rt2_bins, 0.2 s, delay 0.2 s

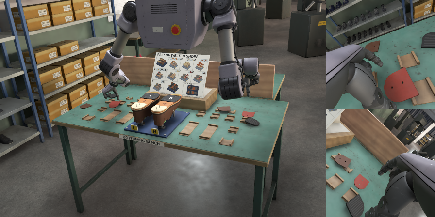R 306 -288 220, 16 0 -99, 97 19 15, 55, tips 15 -2 125, 25 94 126, 5 44 74, -11 40 66, -27 38 59. L 305 660 58, 22 1 -98, 21 -98 3, 57, tips 15 2 125, 25 -95 126, 5 -44 74, -11 -40 66, -27 -37 60. Base. Camera -1314 -628 837, 81 44 -40, 45 -89 -7

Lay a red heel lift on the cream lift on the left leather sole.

0 128 128 128 128 128 128 109 128 128 128 128 128 128 128 128 128 128 128 128 128 128 128 133 129 117 128 128 128 103 128 128 128 128 128 128 128 128 128 128 128 128 128 128 128 128 128 128
